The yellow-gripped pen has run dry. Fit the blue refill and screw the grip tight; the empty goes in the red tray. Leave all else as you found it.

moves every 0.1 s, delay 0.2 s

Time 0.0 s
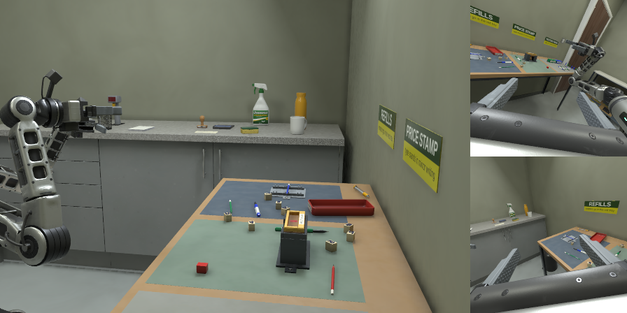C511 R419525527565507575576487436110e400589467 L373549618562507422422488438110e302606648

hold
R500498500 L500499500
R500495500e500495500 L500495500e500495500
R500490500e500490500 L500490500e500489500
R500485500e500485500 L500485500e500484500
R500481500e500481500 L500481500e500481500
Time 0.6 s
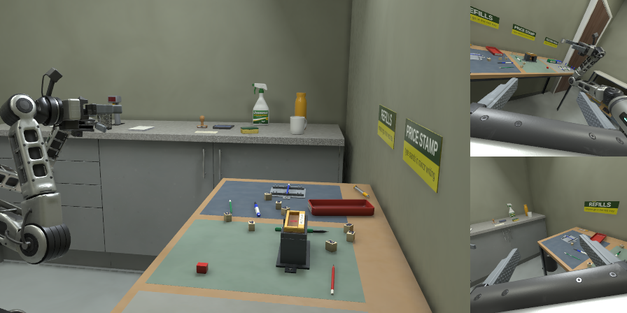C511 R419523527565507575576487436110e400587467 L373547618562507422422488438110e302604648

R500476500e501476500 L500476500e501477501
R499474500e501473499 L500474500e502475501
R500477500e500477499 L500477500e501477500
R500478500e500478500 L500478500e500478500
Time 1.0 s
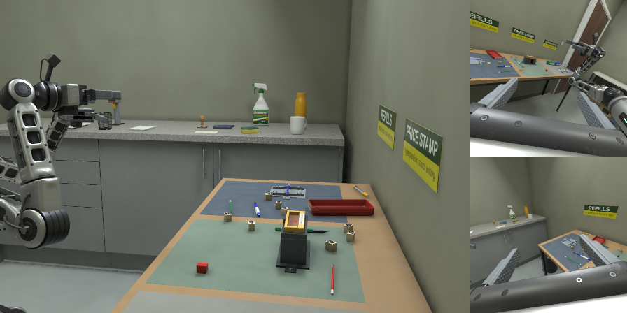C511 R419513527565507575576487436110e400576467 L373537618562507422422488438110e303594649

R500479500e500479501 L500479500e500479500
R500479500e500479500 L500478500e500479500
R500478500e500479500 L500479500e500479500
R500478500e500478500 L500478500e500478500
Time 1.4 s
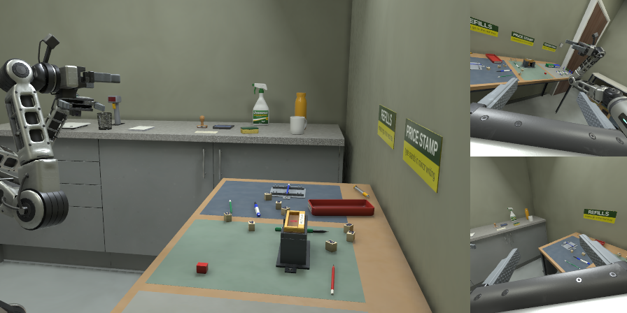C511 R419504527565507575576487436110e400567467 L373528618562507422422488438110e303585649

R500480500e500480500 L500480500e499479500
R500480500e500480500 L500480500e500479500
R500480500e500480500 L500481500e500480500
R500479500e500479500 L500479500e500480500
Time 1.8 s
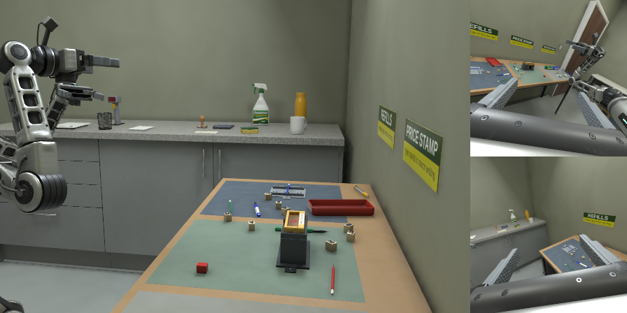C511 R419494527565507575576487436110e400558467 L373519618562507422422488438110e303575649

R500479500e500479500 L500479500e500479500
R500479500e500479500 L500479500e500479500
R500480500e500481500 L500480500e500480500
R500481500e500481500 L500481500e500481500
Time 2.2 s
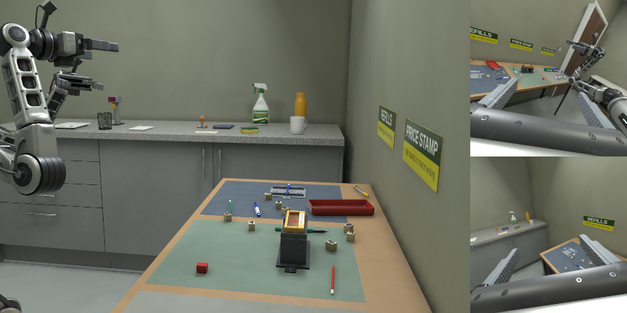C511 R419485527565507575576487436110e400549467 L373509618562507422422488438110e303566649

R500481500e500481500 L500481500e500481500
R500481500e500481500 L500481500e500481500
R500481500e500481500 L500481500e500481500
R500481500e500482500 L500481500e500481500
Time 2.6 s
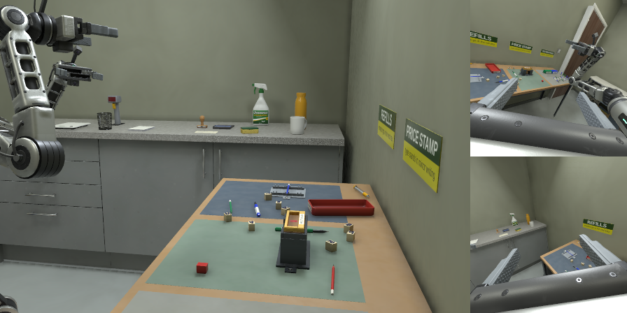C511 R419477527565507575576487436110e400540467 L373501618562507422422488438110e303558649

R500483500e499483500 L500483500e499482499
R500486500e498487501 L500486500e497485498
R500491500 L500491500e498490498
hold
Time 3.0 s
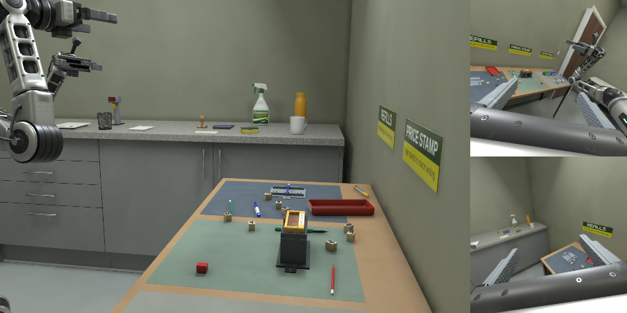C511 R419469527565507575576487436110e400533467 L373494618562507422422488438110e302550648

hold
hold
hold
hold
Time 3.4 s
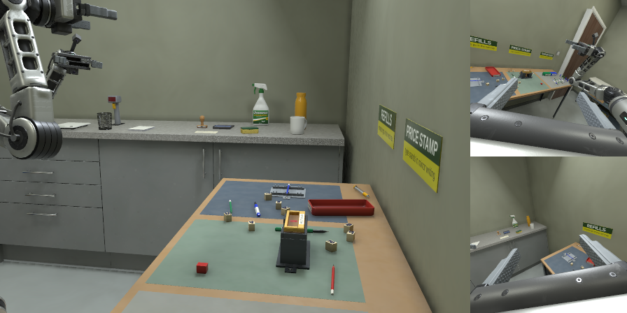C511 R419469527565507575576487436110e400533467 L373493618562507422422488438110e302549648

hold
B504500500
B511500499
B519500498
B526500497
B533500496
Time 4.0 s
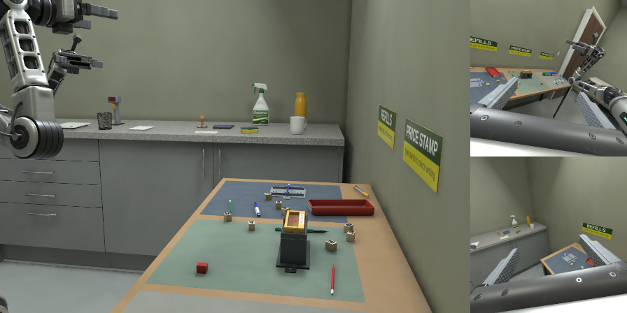C511 R421469528565507575575487436110e403532469 L376493619561507421422488438110e306549650

B540500495
B547500494
B553499494
B557499493
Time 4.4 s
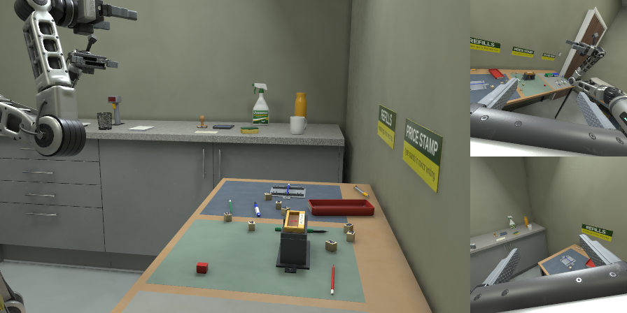C511 R434469535566507574575487435110e416532476 L390493626561507421422488439110e322549659

B561500493
B565500492
B568500492
B570499492
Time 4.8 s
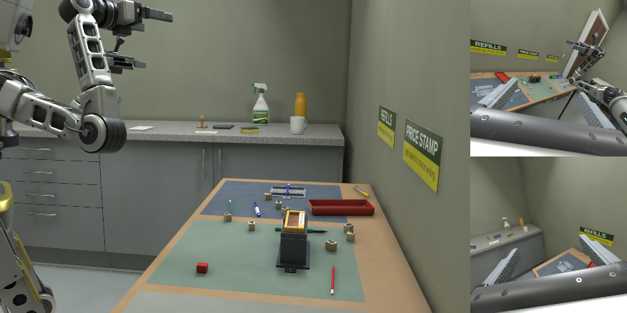C511 R456469545568507573573487433110e437532487 L413493637559507419420488441110e347549672

B572499492
B572499491
B571500491
B570500492
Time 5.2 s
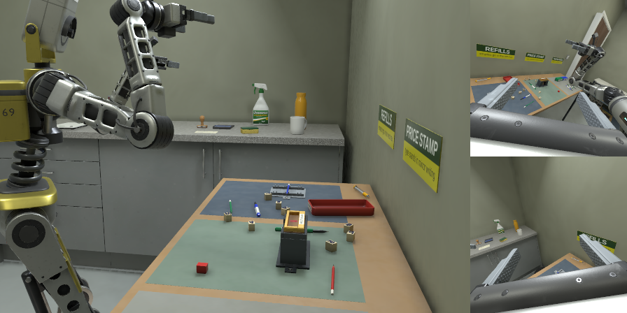C511 R482469557570507571571487431110e463532499 L442493650557507418419488443110e377549686

B568499492
B565499492
B562500493
B557500494
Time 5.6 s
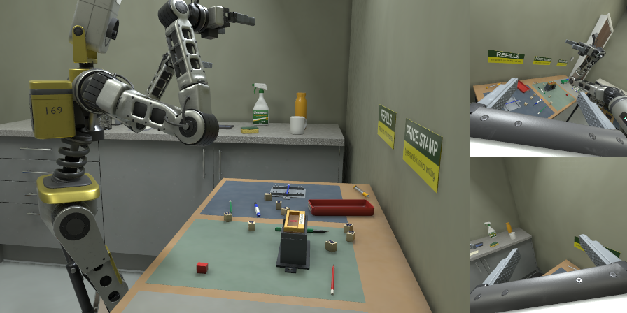C511 R509469568572507569570487429110e487532510 L471493662555507417417488445110e406549699

B552500494
B546500494
B540500495
B533499496
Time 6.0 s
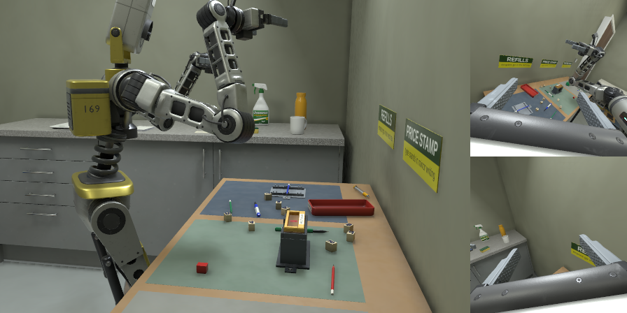C511 R530469576573507568568487428110e506532519 L494493671553507415416488447110e429549709

B526500497
B518500498
B511500499
B504500498
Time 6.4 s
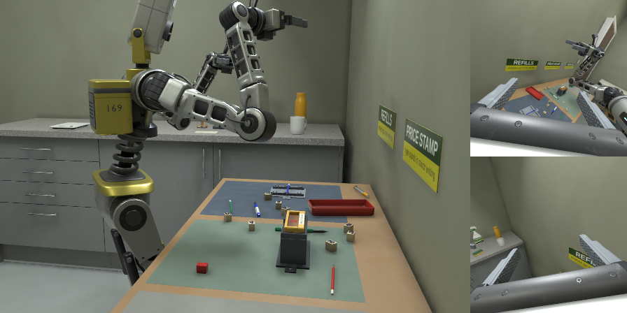C511 R542469581574507567568488427110e516532523 L507493676552507415416488448110e441549714

B501500488
B502500472
L501500499 B505500455
R501501498 L502501498 B507500443
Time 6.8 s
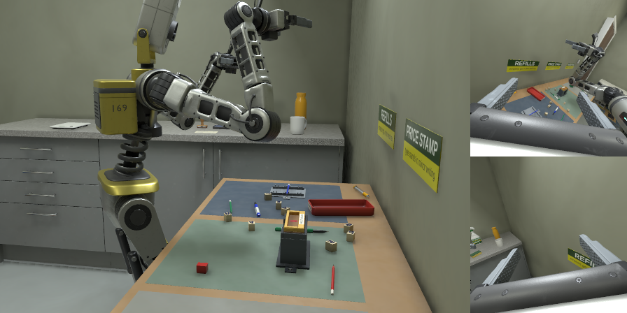C511 R543469578575507565566487426110e514532520 L510493675550507414414488450110e446549714

B507499436
B507499434
B507500437
B506500445
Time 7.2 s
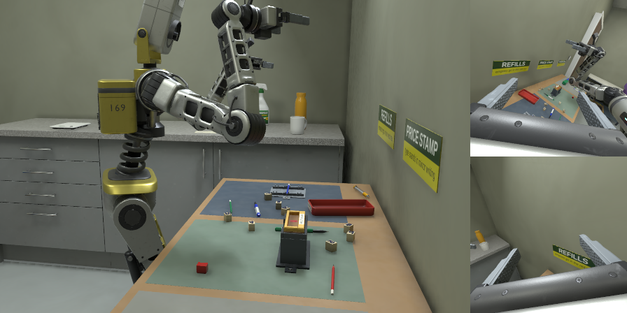C511 R539469558585507551552487415110e500533505 L524493658534507406407488465110e469549708

B505500458
B503500474
R500500501 L500499501
R501499502 B500500498
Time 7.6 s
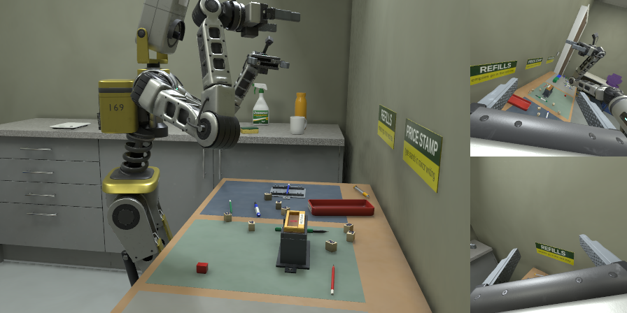C511 R533469541592507538539487409110e488533496 L533493642520507402403488480110e484549701

L499500502 B500500499
R500500500 B500500496
B500500494
B501500493
